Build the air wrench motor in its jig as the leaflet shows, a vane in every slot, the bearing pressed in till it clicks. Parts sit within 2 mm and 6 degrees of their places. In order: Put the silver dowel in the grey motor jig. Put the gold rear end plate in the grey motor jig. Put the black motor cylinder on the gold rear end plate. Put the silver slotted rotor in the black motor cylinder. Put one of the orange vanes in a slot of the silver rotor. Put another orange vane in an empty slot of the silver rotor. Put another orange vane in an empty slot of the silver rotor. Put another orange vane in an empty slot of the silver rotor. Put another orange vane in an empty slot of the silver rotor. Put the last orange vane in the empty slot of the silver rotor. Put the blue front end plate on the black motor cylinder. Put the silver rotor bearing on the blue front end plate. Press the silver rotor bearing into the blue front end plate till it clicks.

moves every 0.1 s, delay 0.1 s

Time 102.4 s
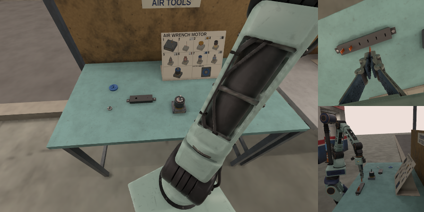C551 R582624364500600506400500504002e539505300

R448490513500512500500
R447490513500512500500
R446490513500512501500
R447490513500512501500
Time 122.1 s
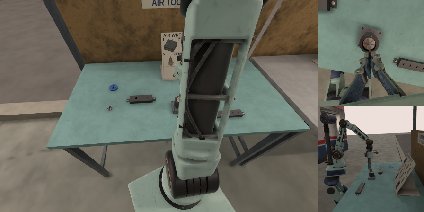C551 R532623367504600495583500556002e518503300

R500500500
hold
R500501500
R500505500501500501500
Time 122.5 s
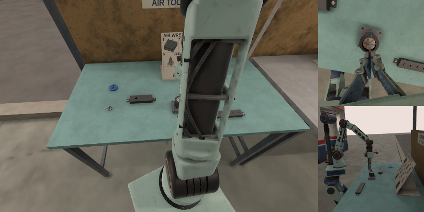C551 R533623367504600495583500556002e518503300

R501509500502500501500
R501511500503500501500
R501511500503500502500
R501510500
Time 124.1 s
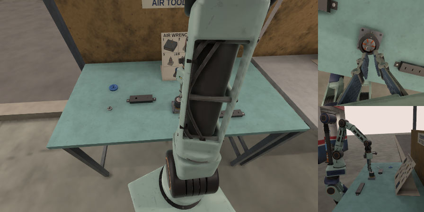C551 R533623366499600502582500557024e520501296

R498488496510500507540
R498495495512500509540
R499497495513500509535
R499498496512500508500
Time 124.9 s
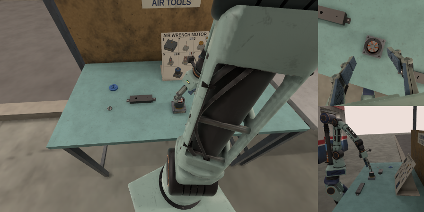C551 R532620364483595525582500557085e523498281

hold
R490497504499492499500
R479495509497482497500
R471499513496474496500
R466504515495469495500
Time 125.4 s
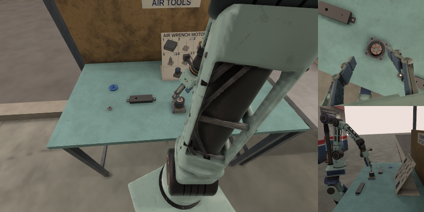C551 R526618367481596519571499571085e521499287

R465506515496468494500
R465506515497468494500
R465506515498468494500
R464506516499467493500
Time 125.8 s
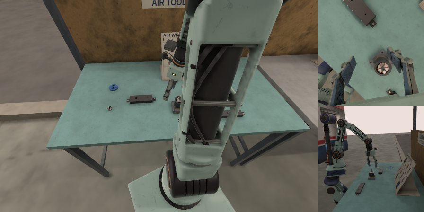C551 R511621373485599505528500596085e517503300

R465506516500468493500
R466506516500468493500
R465506517501468493500
R464506516503468494500
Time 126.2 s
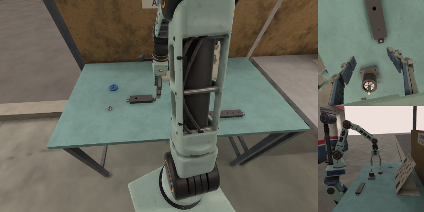C551 R495623380496600498478501598085e510507310

R464505516504467494500
R466505516505468494500
R465506517505468495500
R465506517506468495500
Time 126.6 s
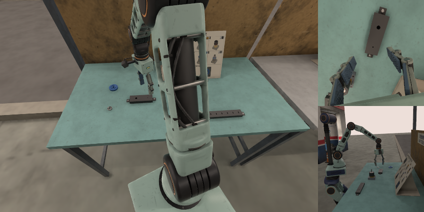C551 R480626388505600504434500575085e503512316

R464506517507468496500
R464505516507468497500
R466505516507468498500
R465505517508468499500
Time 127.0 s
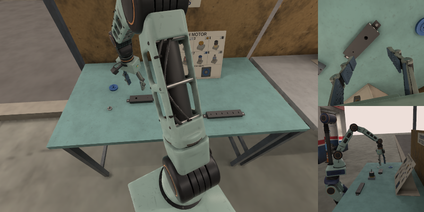C551 R464628395506598516406500534085e497515319

R465505517508468500500
R464505517508467500500
R465505517508468501500e504509514
R465506516507468503500
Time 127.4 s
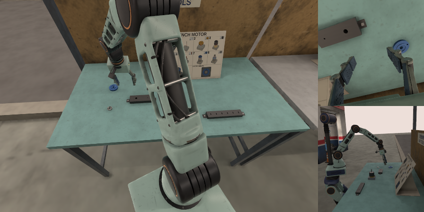C551 R448630403496596528401501485085e496519324

R464505518507467504500
R465506517507468504500
R466509516507469505500
R469513515506472506500
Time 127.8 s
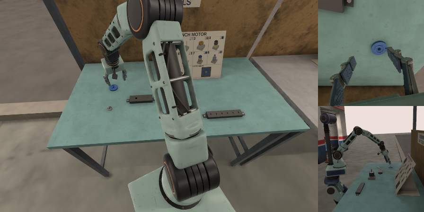C551 R434633409480593531417500444085e499524331

R479519511503481505500
R490522505501491503500
R497514501501496501500
hold
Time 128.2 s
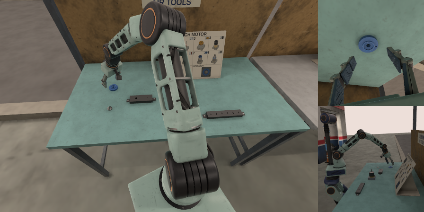C551 R424641413466590527438500422085e503534341

hold
hold
R500501500
hold
R500501500
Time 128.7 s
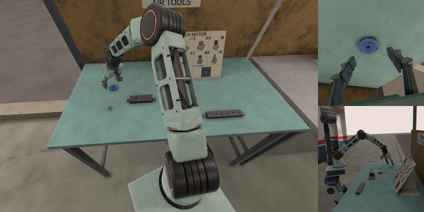C551 R424642413465590528439500421085e503535342

R501507500
R502514500
R502516500
R501514500
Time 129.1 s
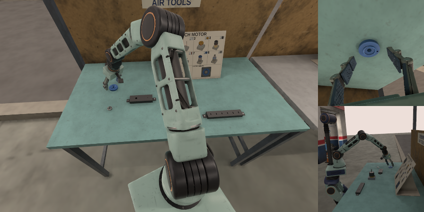C551 R425646413465590527439500421085e503536343

R501508501
hold
R500500500
R500500499500500500460
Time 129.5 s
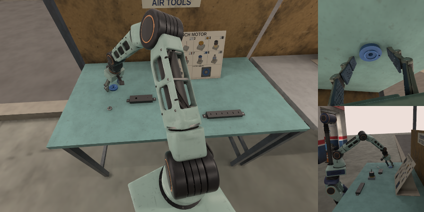C551 R425648414465590528439500421085e502538344

hold
hold
hold
hold
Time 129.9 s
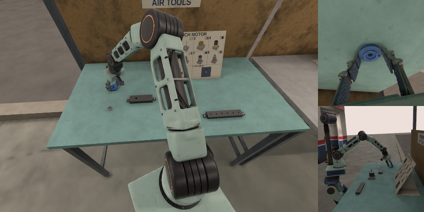C551 R425648414465590528439500421057e502538344

hold
hold
hold
R501488500
R503476499500501500500
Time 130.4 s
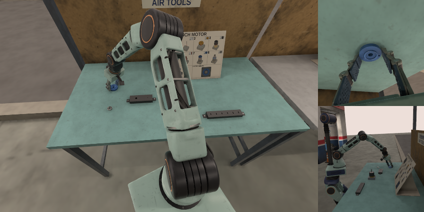C551 R425647413465590528438500421057e503537343

R511470496500506500500
R521472491500511500500
R533477486500517500500
R542484483499522500500
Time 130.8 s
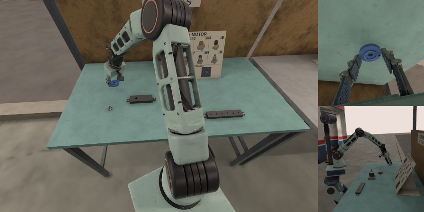C551 R434635410469589533427500432057e505524333

R546489481499525500500
R546490481499525499500
R547490481499525499500
R548490480499525499500
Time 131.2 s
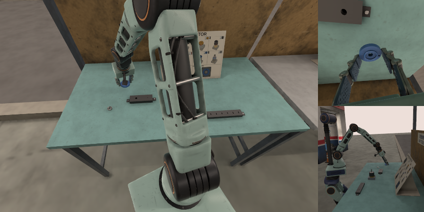C551 R452631403481589541408499460057e504514320

R548491480500525499500
R547491481500525498500
R548490481499526498500e502488474
R549490480499526499500
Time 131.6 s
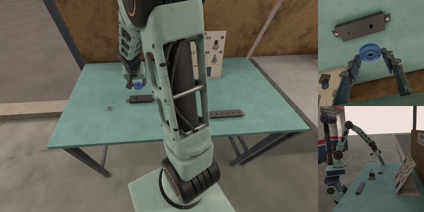C551 R476626393500589545400499502057e503505302

R550490480499526499500
R548490480499526499500
R549490480499526499500
R548490480500525499500
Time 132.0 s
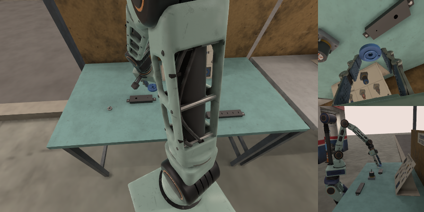C551 R498622384517590541408499540057e507501293

R548490481500525499500
R547490481499525499500
R548490481499525499500
R544492481500523499500
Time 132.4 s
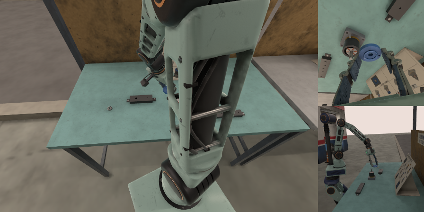C551 R516618376530590533427499568057e511500288

R532501486500517499500
R520509492500511499500
R509509497499505499500
hold
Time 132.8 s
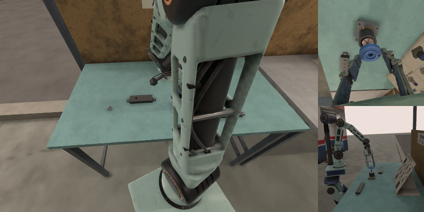C551 R529619371537590525444500583057e513500288

hold
hold
R501504500
R503508500
R503508500
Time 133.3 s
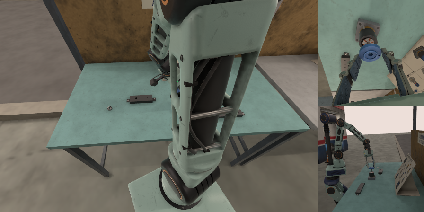C551 R529620371537590525444500583057e512500288

R501506500
hold
R500501500
hold
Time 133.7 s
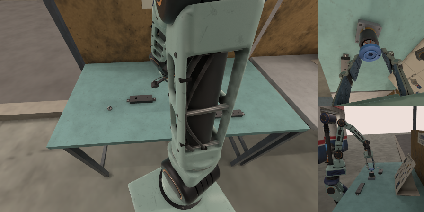C551 R529623371537590525444500583057e511500290

hold
R500508500
R500515500
R500515500
R500511499
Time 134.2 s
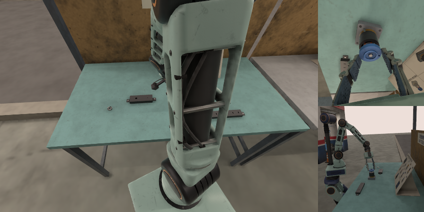C551 R529627371537590524444500583057e509501294

R500506499
hold
hold
hold
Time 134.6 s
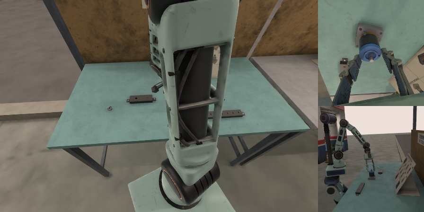C551 R529629371537590525444500583057e508502295

R500501500500501500500
R500502501500501500514
hold
hold
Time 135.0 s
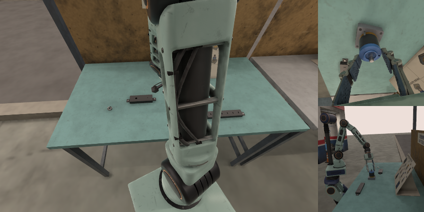C551 R529630371537590524445500583057e508502295

hold
hold
hold
R499487500
R496475500500501501485
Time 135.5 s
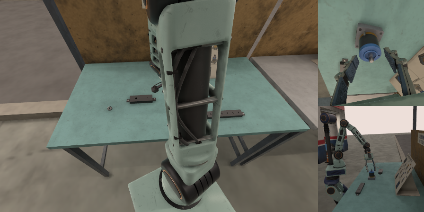C551 R529630371537590524445500583071e508502295

R486472499498504503500
R474475499496507506500
R460486499495510509500
R453497499494512511500
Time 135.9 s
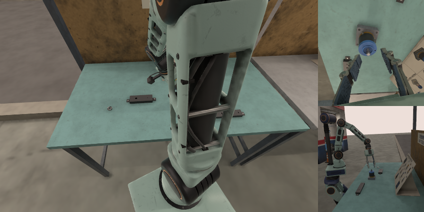C551 R521617371532593519451499587056e511500289

R449502500494513512500
R447503500495514513500
R447503499495514513500
R449503499496513513500
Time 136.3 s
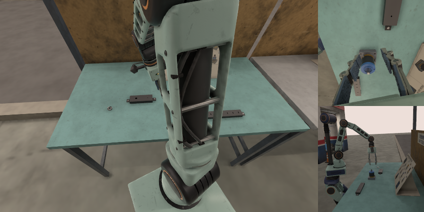C551 R501618370520598507467500595056e507502294

R448502499497513514500
R448502499498514514500
R447502499498514514500
R448503500499514514500
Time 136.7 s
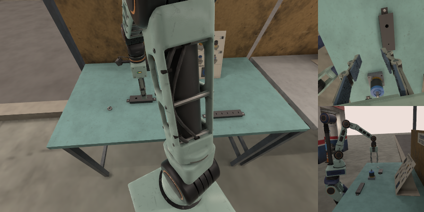C551 R476618370499600500490500599056e502504299

R449502500500514515500
R449502500501514515500
R449504500502513514500
R449507500502513513500
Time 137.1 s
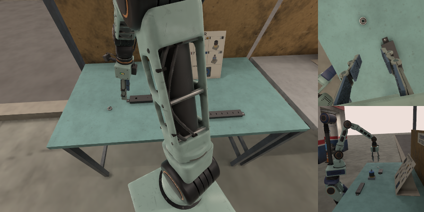C551 R456619370481598501508500600056e500505300

R454513500502513512500
R461519500503511511500
R470525500503508509500
R480528500502506506500
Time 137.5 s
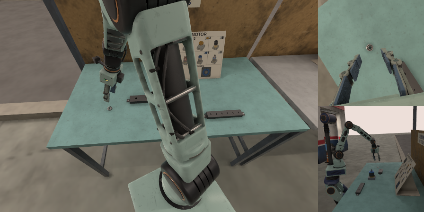C551 R434625369464593510527500596056e495508304

R487529500501504504500
R492529500501503503500
R497526500
R499521500
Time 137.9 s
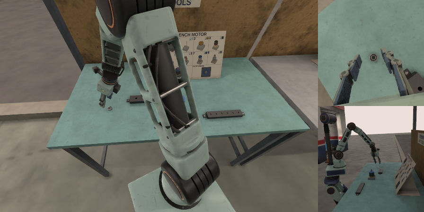C551 R429638369459590514532500595056e492512311

R500512500
hold
hold
R500500500
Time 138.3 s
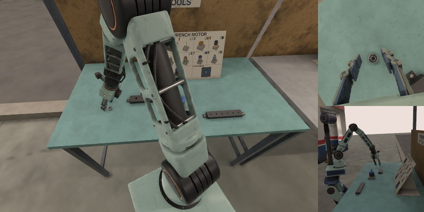C551 R429642369459590514532500595056e491514313

hold
hold
R500506500
R501513501
R501515501
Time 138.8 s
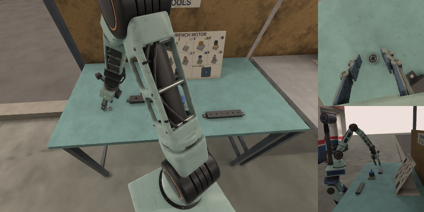C551 R429645370459590514532500595056e491515315

R501512500
R500507499
hold
hold
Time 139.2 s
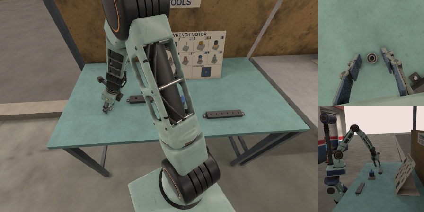C551 R429648370459590514532500595056e491517318

R500500500500500500460
hold
hold
hold
hold
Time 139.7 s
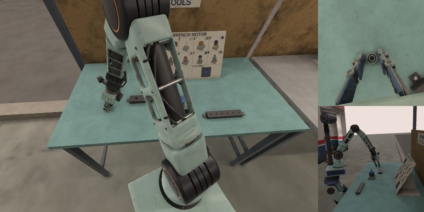C551 R429649370459590514532500595029e491517318

hold
hold
hold
R501488500
R504476500500501500500
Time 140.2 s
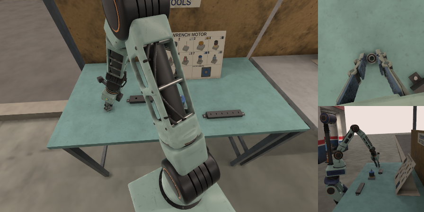C551 R429649370459590514532500595027e491517318

R513469500500502500500
R523471501500502500500
R537477501500504500500
R547484500499505500500
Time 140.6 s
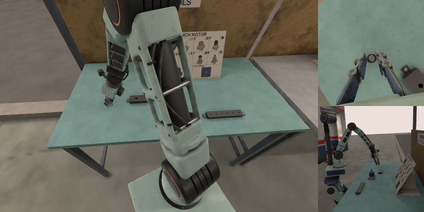C551 R436635370459590516535500594027e498508307

R551488501499505500500
R552490502500505499500
R552490501500505499500
R551490500499505499500
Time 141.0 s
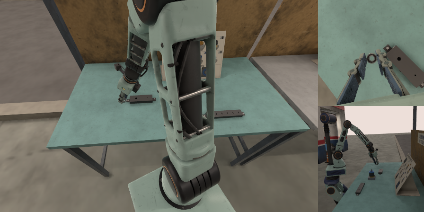C551 R459630370460590519543500590027e508503299

R553490501499506499500
R552490501500506499500
R553489501500505499500
R551490501499505500500
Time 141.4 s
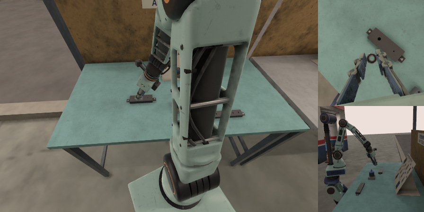C551 R479626370462590522550500587027e514501294

R552490501499505500500
R553490501500506499500
R553489501500506499500
R551490501499505499500
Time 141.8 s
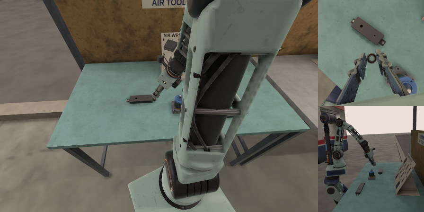C551 R502621371464590525557500582027e519500289

R550490501500505499500
R547492501500505499500
R535500501500504500500
R522509501
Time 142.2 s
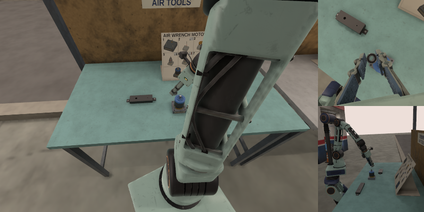C551 R524617371466590527563500578027e523499288

R509509500500501499500
R503503500500501499500
hold
hold
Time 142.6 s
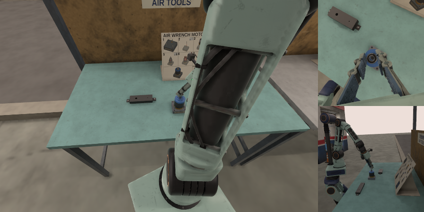C551 R530619371467590528565500576027e524500291

hold
R499504500
R499509500
R500509500
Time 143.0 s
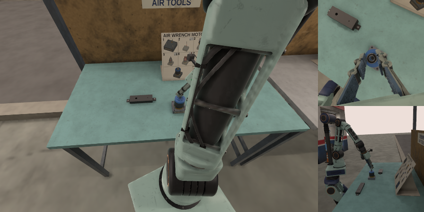C551 R529620371467590528565500576027e524500291

R500506500
R500503500
hold
hold
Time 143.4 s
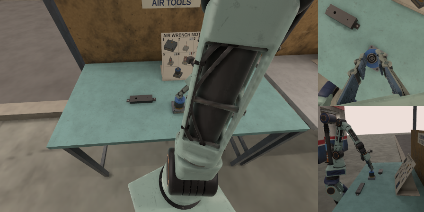C551 R530623371467590528565500576027e524501293

hold
R500503500
R500506500
R500508500
R500507500
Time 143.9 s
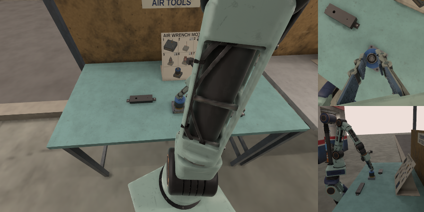C551 R530625371467590528565500576027e524501295

R500504500
hold
hold
hold
R500500499500500500514
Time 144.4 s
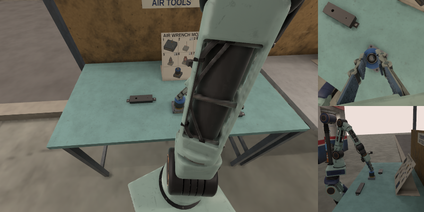C551 R530626371467590528565500576027e524502296

hold
R500500500
hold
hold
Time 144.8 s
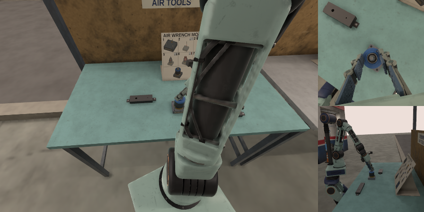C551 R530626371467590528565500576041e524501296

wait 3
R499496501
R498493502500500500476
hold
R499498501
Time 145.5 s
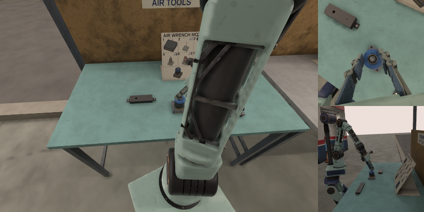C551 R529624371467590528565500576039e524501295

hold
hold
hold
R501501500
R501504500
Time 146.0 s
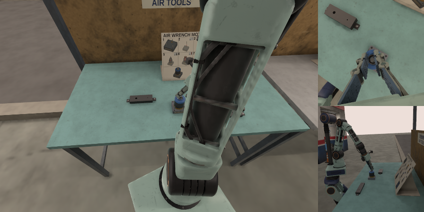C551 R529624372467590528565500576017e524501295

R500506500
R499507500
R500508499
hold
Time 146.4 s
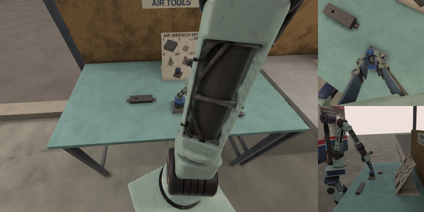C551 R529626372467590529565500576017e524502297

hold
hold
R500502500
R500497500499500500522
R500496499
